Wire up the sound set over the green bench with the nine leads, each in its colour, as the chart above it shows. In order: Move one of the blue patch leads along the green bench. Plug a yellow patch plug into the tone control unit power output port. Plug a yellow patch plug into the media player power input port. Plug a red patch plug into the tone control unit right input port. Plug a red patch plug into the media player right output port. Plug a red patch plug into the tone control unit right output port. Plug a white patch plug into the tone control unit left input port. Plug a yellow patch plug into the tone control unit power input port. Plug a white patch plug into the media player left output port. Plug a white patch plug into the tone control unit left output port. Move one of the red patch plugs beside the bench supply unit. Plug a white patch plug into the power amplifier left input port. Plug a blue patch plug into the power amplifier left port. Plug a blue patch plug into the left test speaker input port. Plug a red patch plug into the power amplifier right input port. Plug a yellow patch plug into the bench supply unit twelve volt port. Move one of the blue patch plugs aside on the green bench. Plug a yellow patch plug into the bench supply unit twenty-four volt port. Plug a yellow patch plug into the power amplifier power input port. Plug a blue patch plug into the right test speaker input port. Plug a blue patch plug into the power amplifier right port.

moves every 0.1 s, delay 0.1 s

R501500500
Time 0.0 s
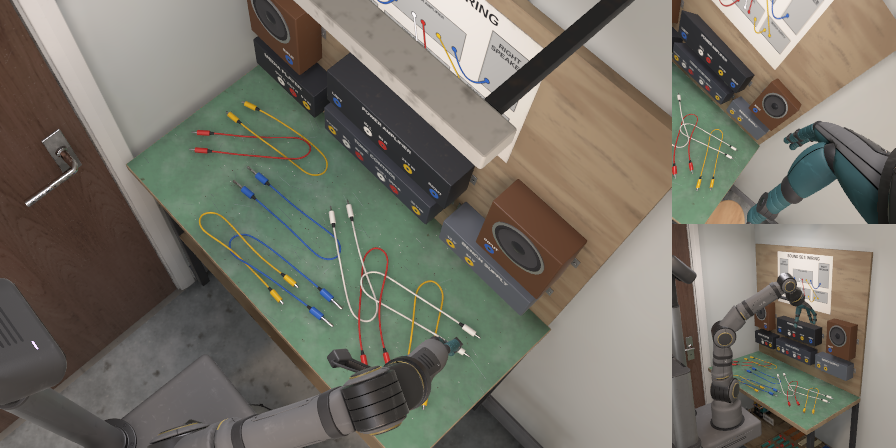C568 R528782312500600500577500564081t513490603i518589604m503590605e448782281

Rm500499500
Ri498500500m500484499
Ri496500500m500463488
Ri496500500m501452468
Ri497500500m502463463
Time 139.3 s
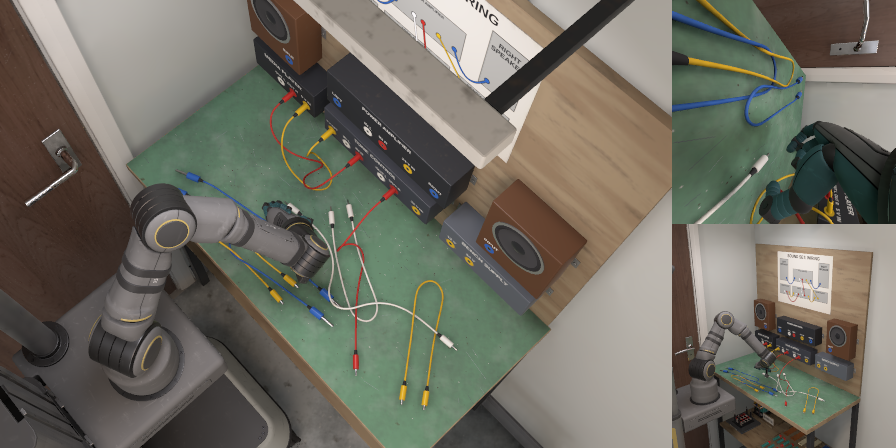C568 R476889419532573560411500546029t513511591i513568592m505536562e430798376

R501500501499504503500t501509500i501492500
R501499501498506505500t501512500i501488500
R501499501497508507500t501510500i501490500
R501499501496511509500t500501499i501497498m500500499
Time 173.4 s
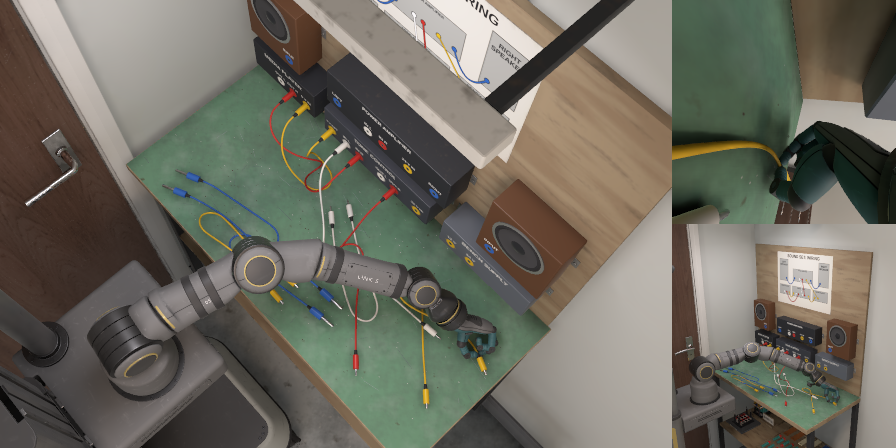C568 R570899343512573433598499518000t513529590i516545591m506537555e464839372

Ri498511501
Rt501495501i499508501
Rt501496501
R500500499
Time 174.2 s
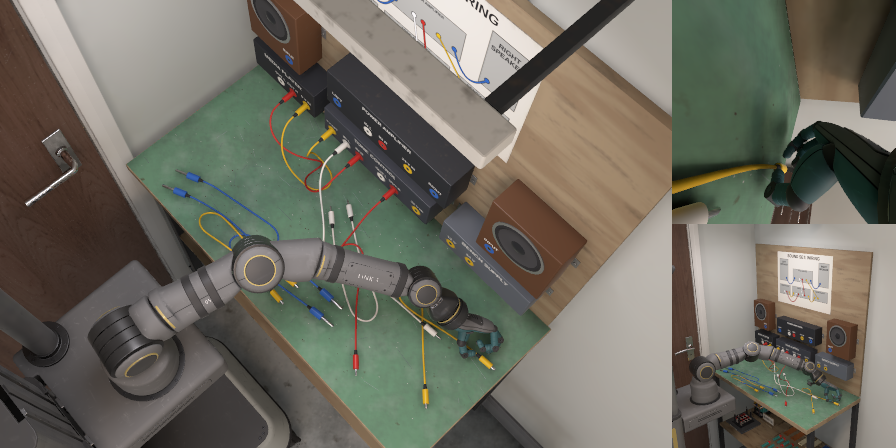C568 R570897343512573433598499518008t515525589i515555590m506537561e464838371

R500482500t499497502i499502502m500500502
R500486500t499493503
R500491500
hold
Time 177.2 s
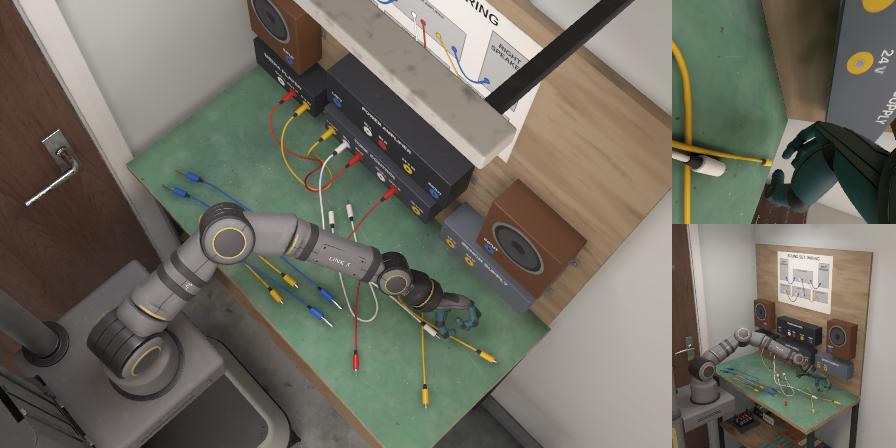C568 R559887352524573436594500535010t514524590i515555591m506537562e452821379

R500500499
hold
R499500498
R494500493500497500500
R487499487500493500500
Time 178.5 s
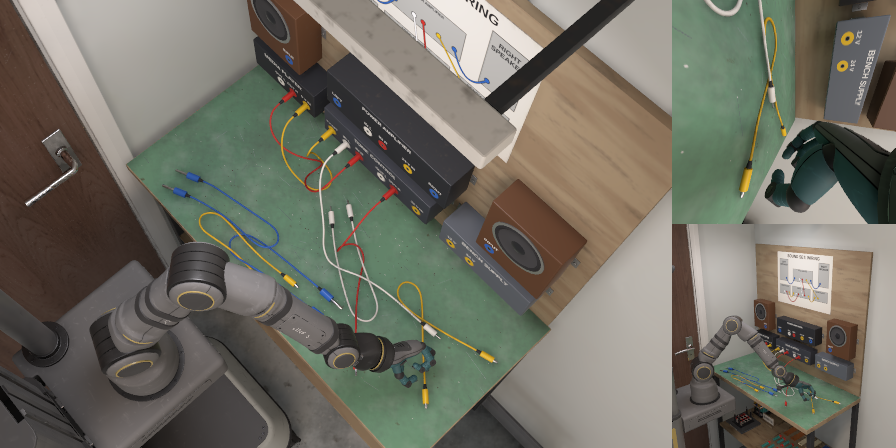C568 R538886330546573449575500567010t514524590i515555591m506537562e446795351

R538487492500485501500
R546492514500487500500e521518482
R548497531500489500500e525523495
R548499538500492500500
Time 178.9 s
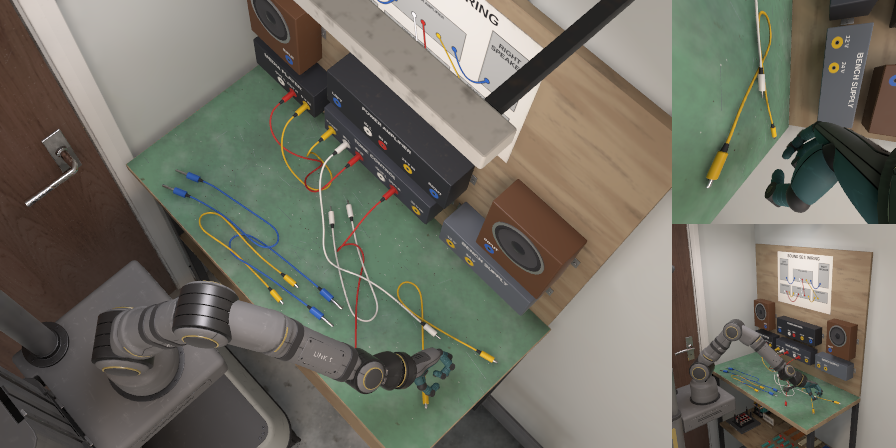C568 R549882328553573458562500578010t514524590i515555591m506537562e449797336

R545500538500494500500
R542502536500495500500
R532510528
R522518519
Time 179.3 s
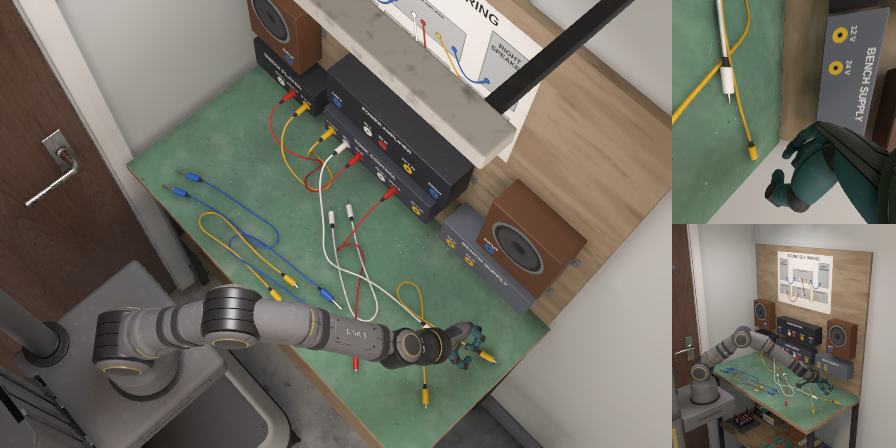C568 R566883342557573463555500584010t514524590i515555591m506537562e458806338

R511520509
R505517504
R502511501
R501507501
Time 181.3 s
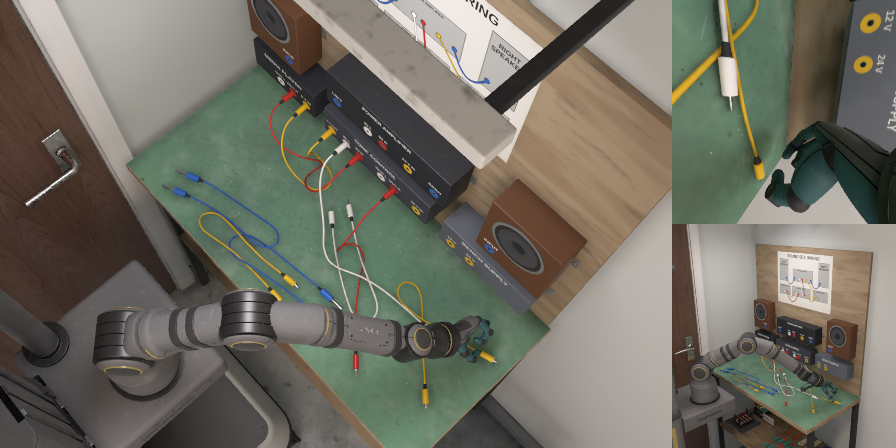C568 R570891346557573463554500584010t514524590i515555591m506537562e464814339

R500516500
R500515500
R500512500500499500500
R501510500
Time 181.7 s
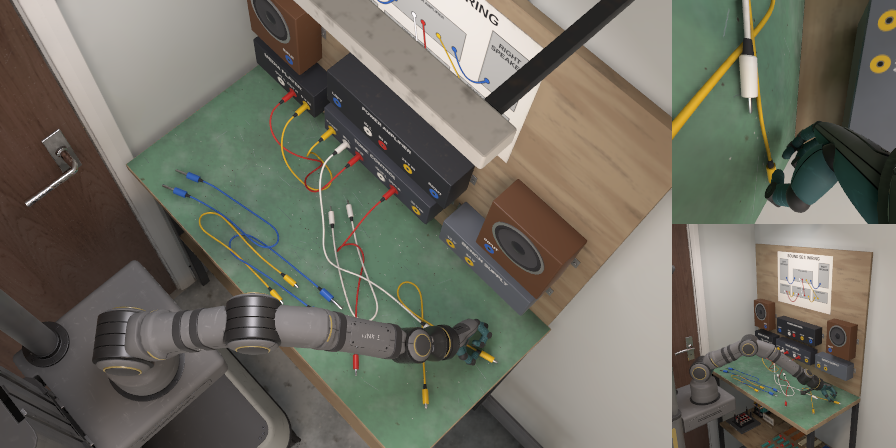C568 R570896346557573463554500584010t514524590i515555591m506537562e465816338

R501508500
R501507500
R501505500
hold
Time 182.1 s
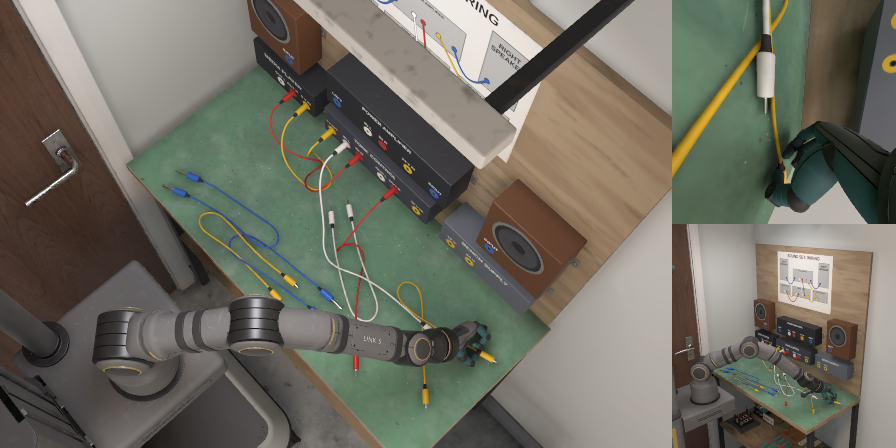C568 R570899346557573464553500585010t514524590i515555591m506537562e466819338

R500501500
Rt500502500i500498500
Rt500505500i500496500
hold
Ri501495500
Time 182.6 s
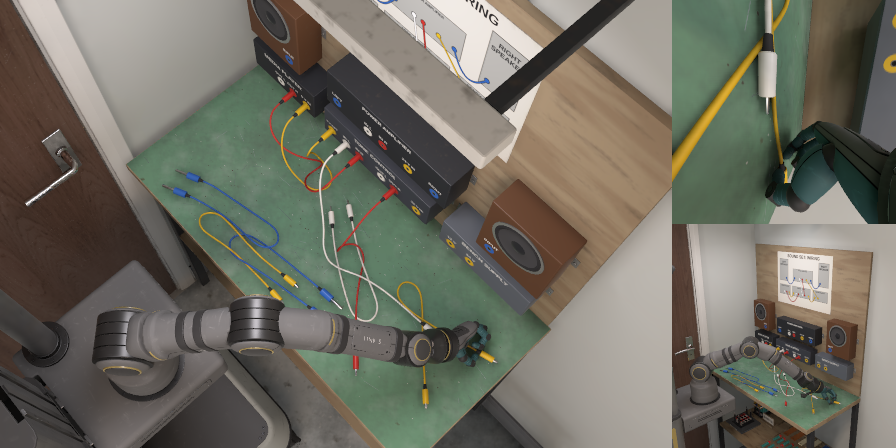C568 R571899346558573464553500585008t514525590i515554591m506537562e467819338

Rt501502500i501495500
hold
Rt500496500i500495500
hold
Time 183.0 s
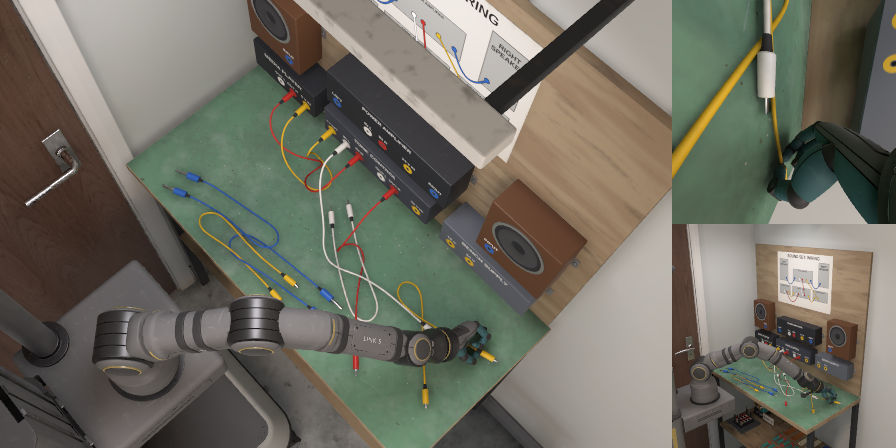C568 R571899346558573464553500585002t514529590i515550591m506537562e467819338

Ri500496500
Ri500496500
Ri500497500
Rt501507498i501494497m500500499
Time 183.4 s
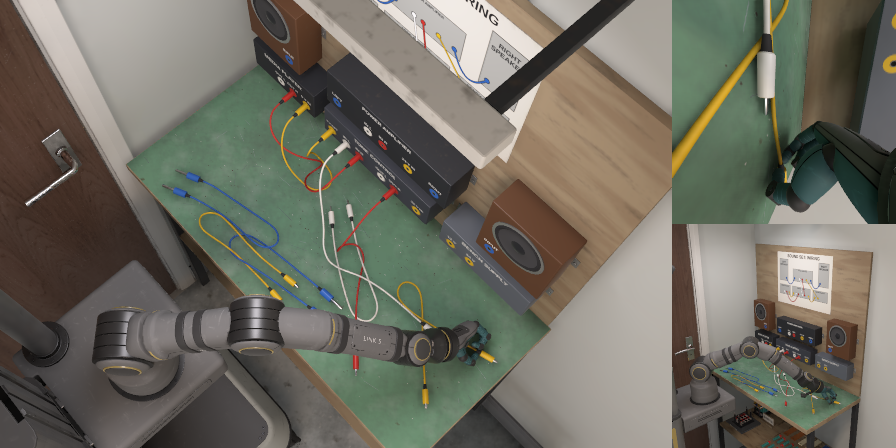C568 R571899346558573464553500585004t514525590i516546591m506537562e467819338

Rt502514494i503489493m500500497
Rt502518491i503486489
Rt502518490i503485489m500500497
R499497500m500500497
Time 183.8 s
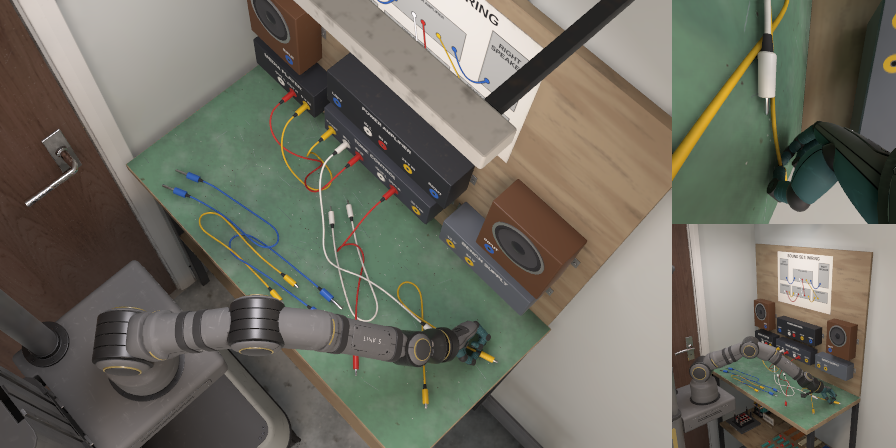C568 R571899346558573464553500585000t514528590i516544591m506537560e467819338

R498493501t503518490
R497486502t503518489i503484488m500500497
R496481503t503515492i503486491e493486496
R494478504t502511495i501490494m500500498
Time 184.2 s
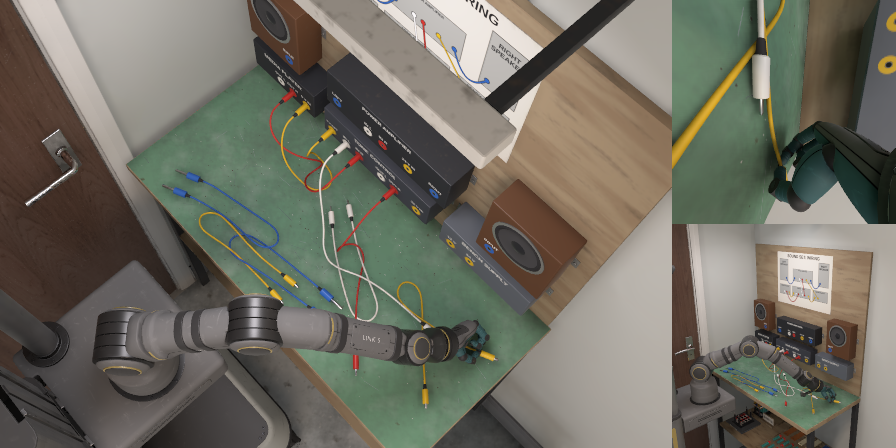C568 R570897346557573464553500585000t513528590i516544591m506537557e466817338

R494479504t503510496i502491495m500500498
R496485503m500500498
R498492502m500500498
R499498500
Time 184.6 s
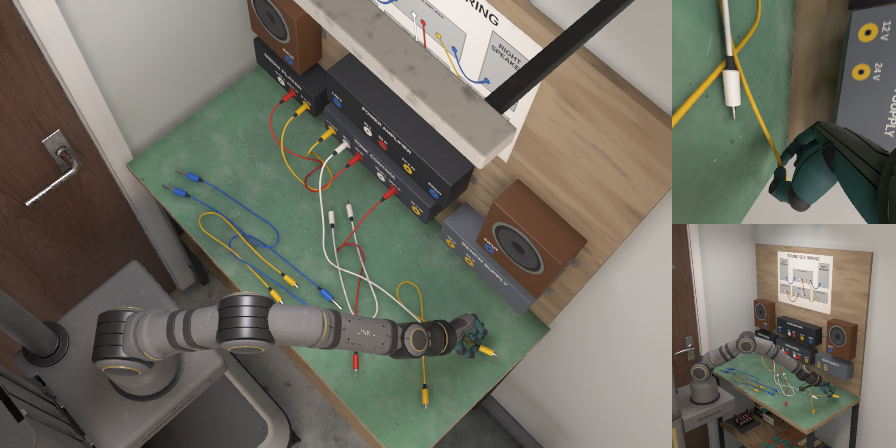C568 R568890347558573464553500585000t513528591i516543592m506537554e463812338

hold
hold
hold
hold
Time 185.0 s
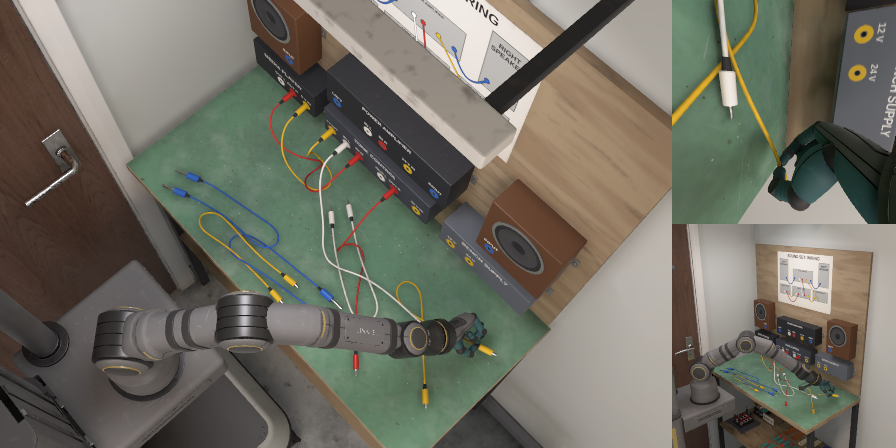C568 R568889347557573464553500585000t514528591i516543592m506537553e463812338

hold
hold
hold
hold
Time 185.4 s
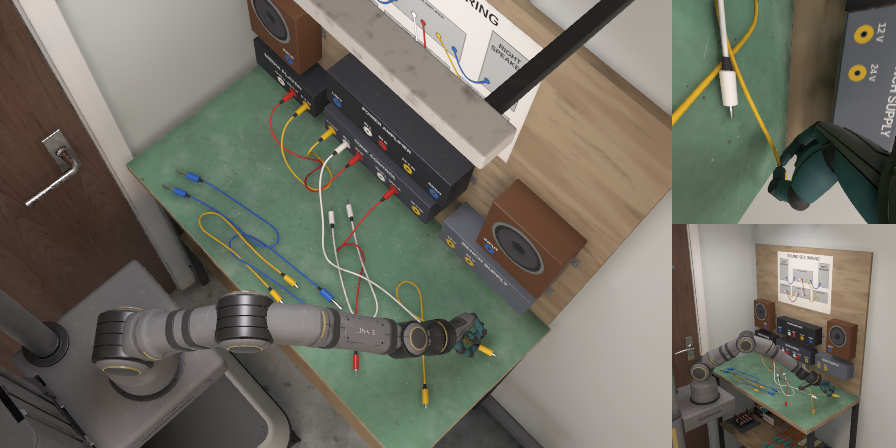C568 R568889347557573464553500585000t514528591i516543592m506537553e463812338

hold
R498491503499498500500
R495482506498495501500
R491470510496491502500
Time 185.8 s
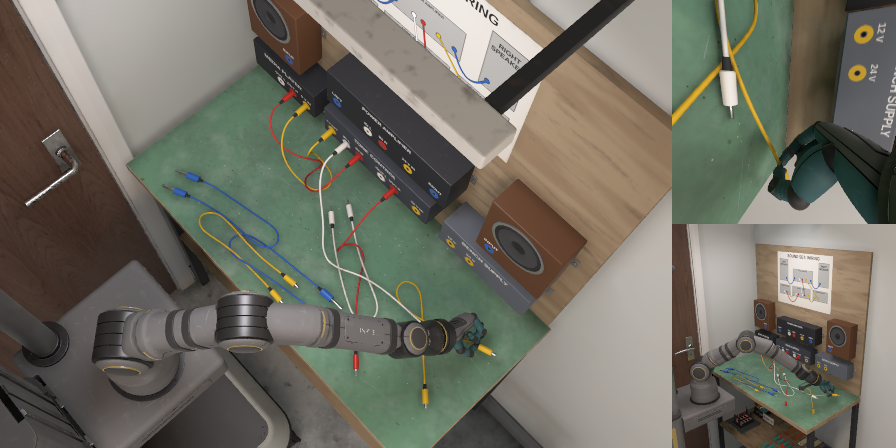C568 R568889347557573464553500585000t514529591i516543592m506537553e462811338

R487463512494489502500
R483455515493486503500t501511494i502490493m500501500
R480451519492484503500t502513493i503488492
R477456522491483504500t502514492i503487490
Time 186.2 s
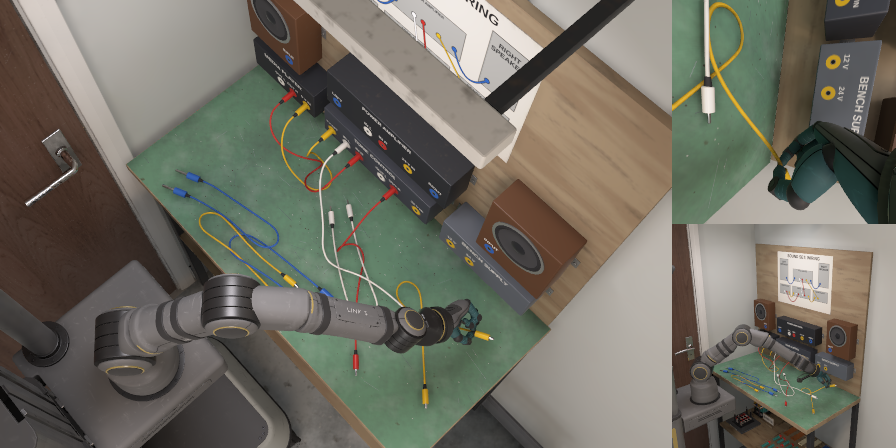C568 R564877351561572467541507591000t514529591i516543592m506537553e457804343

R476466524490482504500t502516491i503486489
R476477525490481503500t503517490i504485488
R476485526490481503500t503518489i504483487
R476491527490480502500t503518489
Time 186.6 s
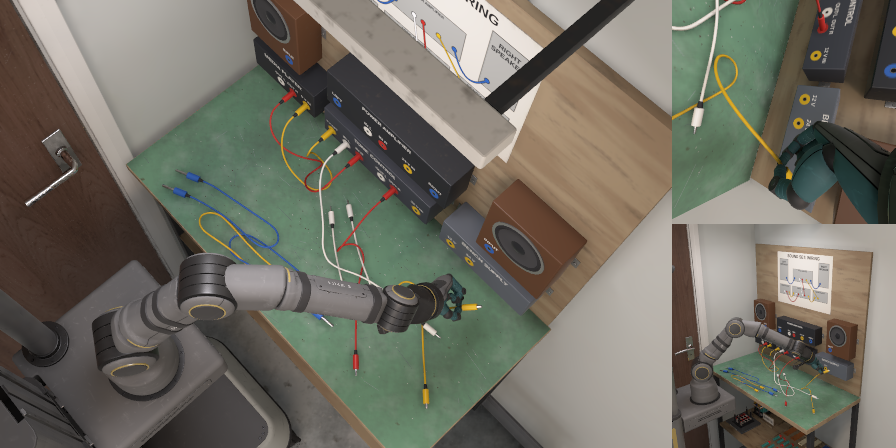C568 R556864360565571472520519596000t514530590i516542592m506538553e449797348

R475495528490480502500
R474497529491480502500i504483486
R474498529491481502500t502515492i503486490m500500499
R476499528491480501500t501510495i502490493
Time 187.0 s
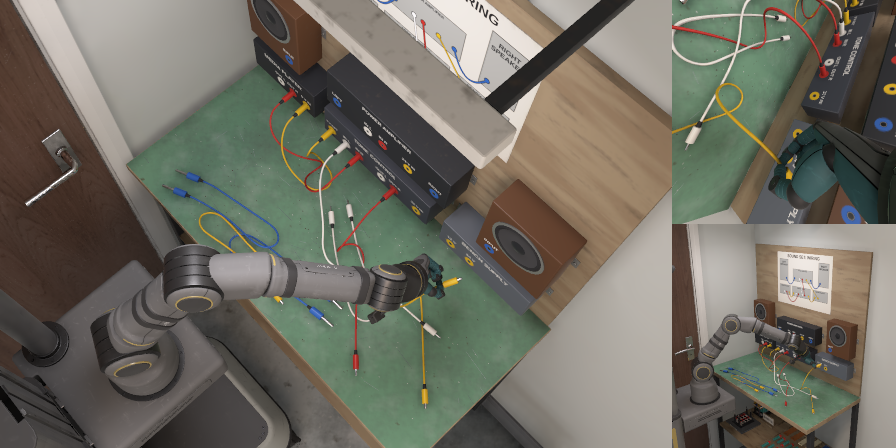C568 R547861369569569480497531595000t514530590i516542592m506538553e444793350

R477501527491480501500t501509496i502491494
R476503528491480501500
R473506532491480501500e492497503
R472511534491480500500
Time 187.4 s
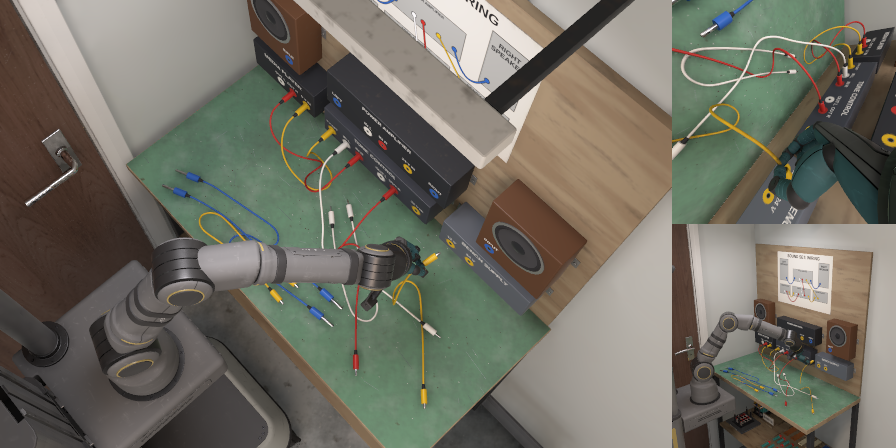C568 R538861380572568490474541587000t514530591i516542592m506538552e440791352

R473514534492481500500
R476516531493482500500
R480515528494485500500
R488512523495488500500
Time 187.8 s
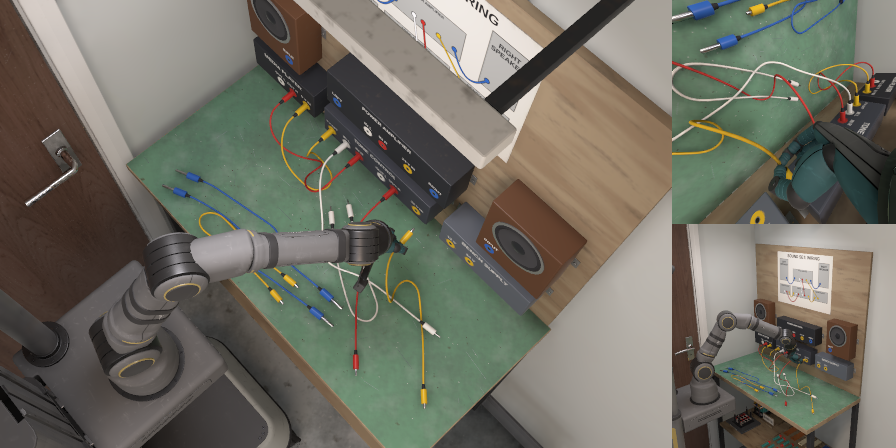C568 R530865390574568499457549576000t514530591i516542592m506538552e438791353

R496509519497492500500
R504506514
R507504511
R507502508
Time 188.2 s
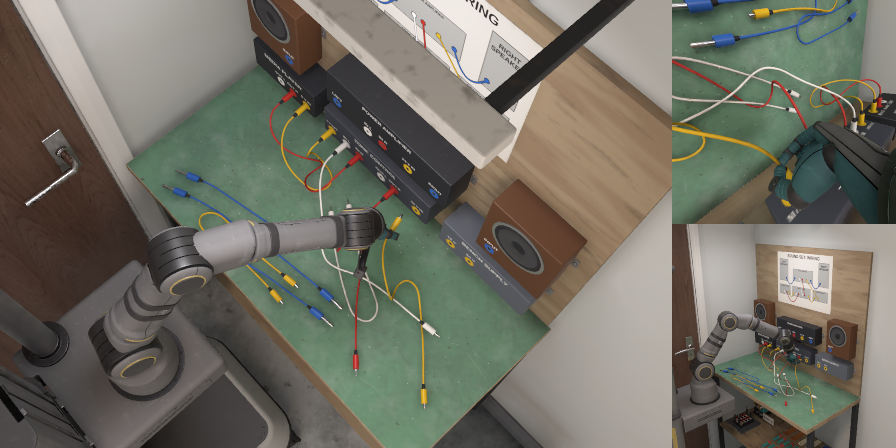C568 R526869399574568505447553566000t514530591i516542592m506538552e439792356

R506501505500500500500
hold
hold
hold
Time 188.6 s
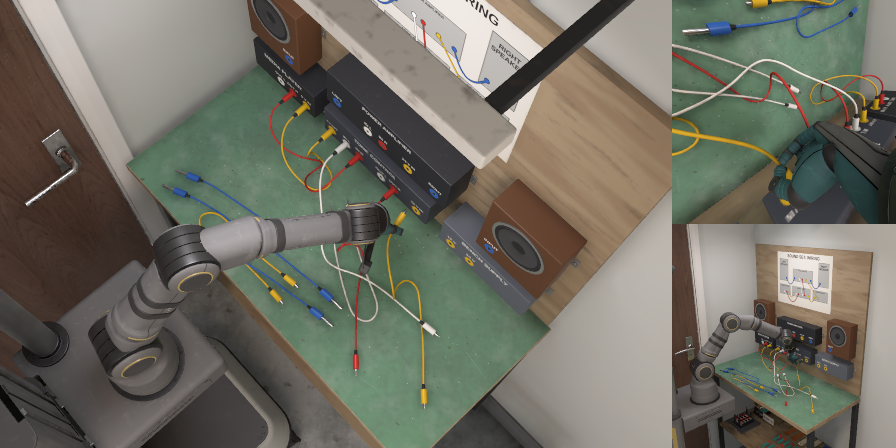C568 R528870401573568505446553566000t514530591i516542592m506538552e441794358

hold
hold
R501499500500501502500
R501499500500502505500
R502499501499503509500
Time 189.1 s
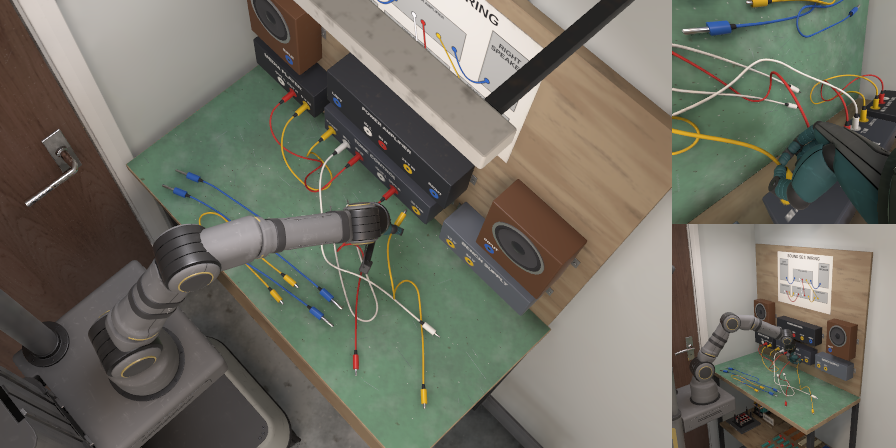C568 R528870401573568505446553566000t514530591i516542592m506538552e441794358

R502500501499504511500
R503500501498505513500
R503500501497507514500
R503500501496507514500e514518514
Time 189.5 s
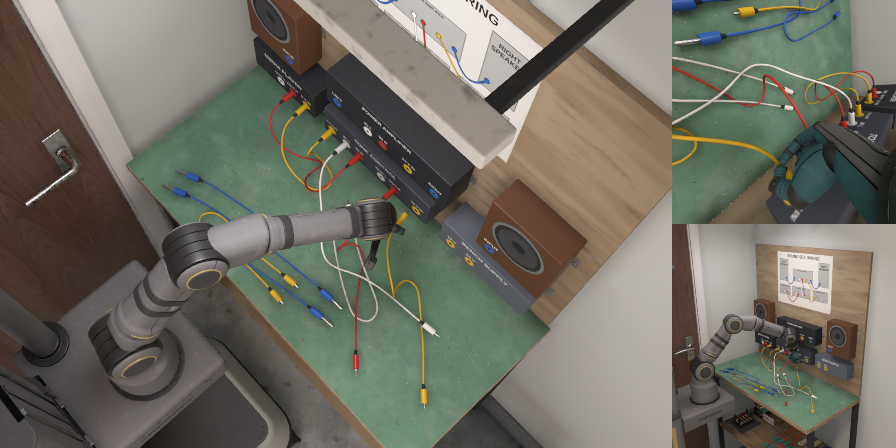C568 R528870402566575502444548568000t514530591i516542592m506538552e445797360

R502500501495507513500
R502500501495506510500
R501500501496505508500e508515512
R501500501497504505500
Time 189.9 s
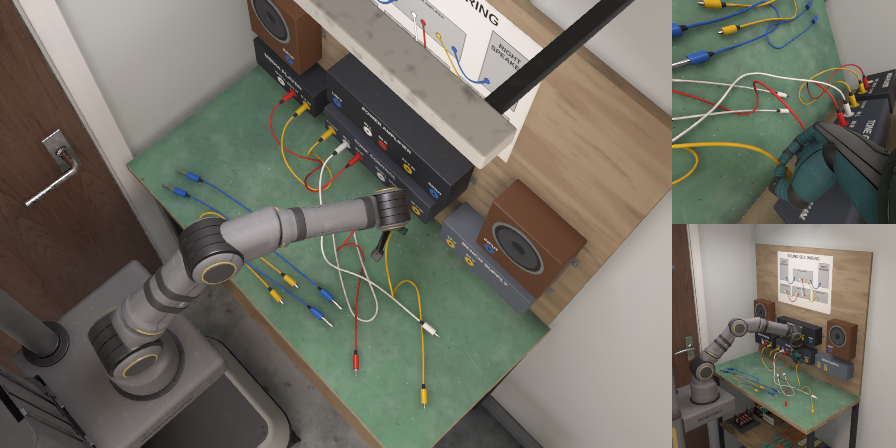C568 R529870402551585492442541570000t514530591i516542592m506538552e450803364

hold
R501500500499501501500
R501499500500501501500
hold
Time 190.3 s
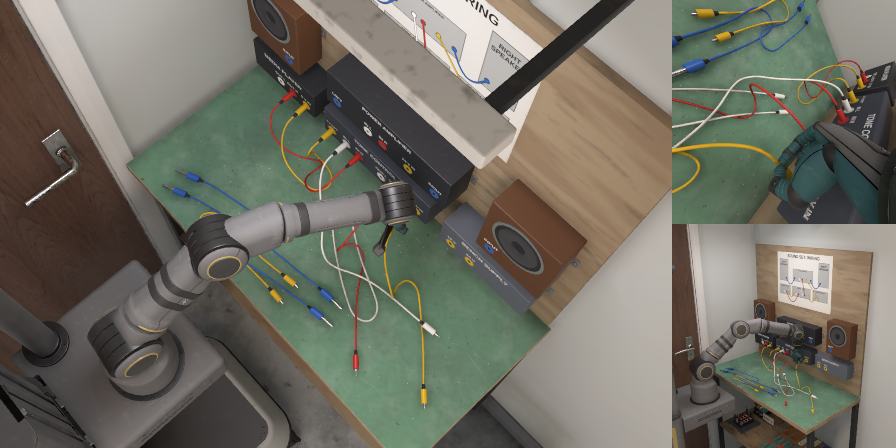C568 R529871402547587487443541571000t514530591i516542592m506538552e451806367

hold
hold
R502500501499500501500
R504500502499501501500
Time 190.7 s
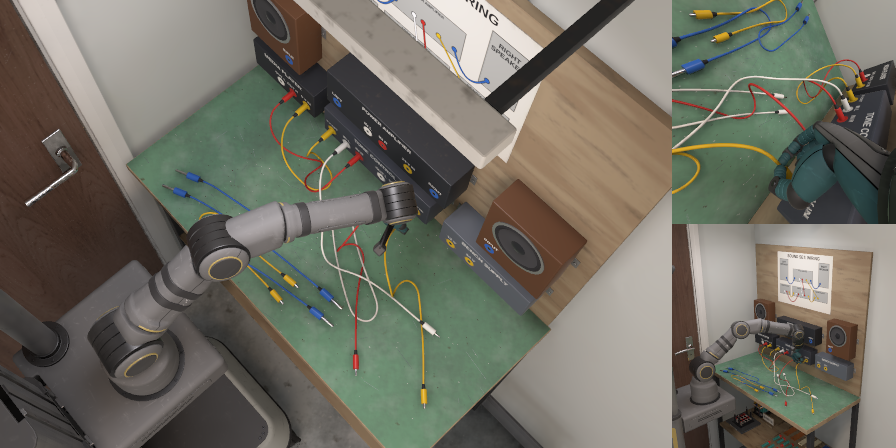C568 R529871402546588487443540572000t514530591i516542592m506538552e451807367

R505500503
R505499504
R504499504
R504499504
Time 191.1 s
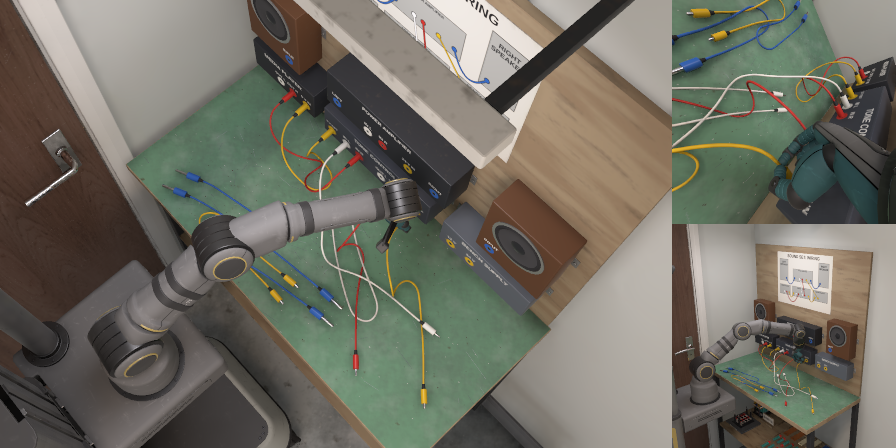C568 R530871403545588486443541572000t514530591i516542592m506538552e453809368

hold
R502500502t502511494i503489492m500500501
Rt502513493i503488491
Rt502515492i503486490
